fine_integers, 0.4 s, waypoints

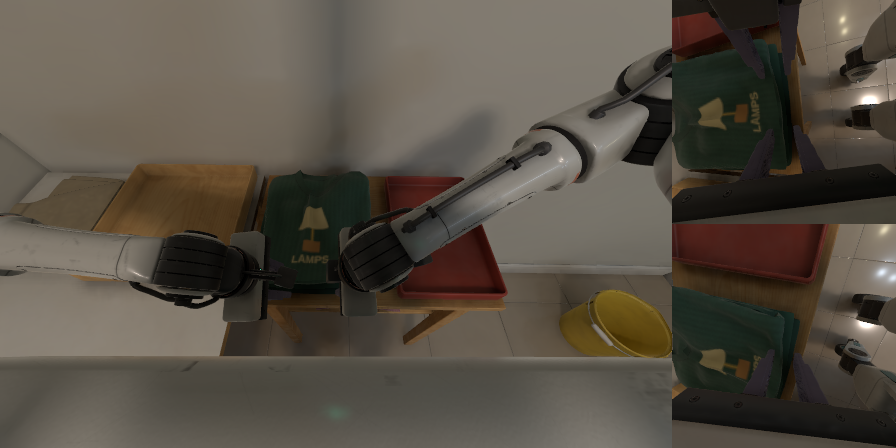R 329 -11 865, 26 13 -96, -96 -3 -27, 35. L 324 109 865, 27 -19 -94, -96 -4 -27, 36. Base. Head 0 56. Camera 141 0 1357, 56 0 -83, 0 -100 0
32934,-1111,86526,-20689,19705,-1399,3525,32391,10854,86460,-21629,21412,-5098,3562,0,0,0,17,9786

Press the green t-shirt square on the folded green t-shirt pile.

32158,-1117,88424,-21061,20157,-590,3525,31619,10854,88460,-22212,21819,-4282,3562,-32,-1,0,32,9768
